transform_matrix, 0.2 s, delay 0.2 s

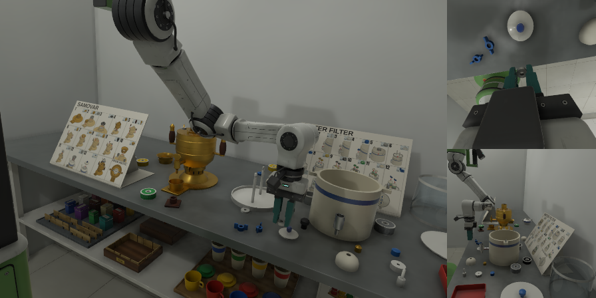R 477 -355 89, 0 0 -100, 1 -100 0, 21. Base. Camera -207 -496 469, 86 42 -28, 46 -88 9
matrix: 1.000 0.009 0.001 0.477 0.009 -1.000 0.000 -0.355 0.001 0.000 -1.000 0.089; gripper: 0.021
base: 0.000 0.000 0.000

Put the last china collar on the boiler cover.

matrix: 1.000 0.008 0.002 0.476 0.008 -1.000 0.001 -0.355 0.002 -0.001 -1.000 0.089; gripper: 0.000
base: -0.022 -0.060 0.002
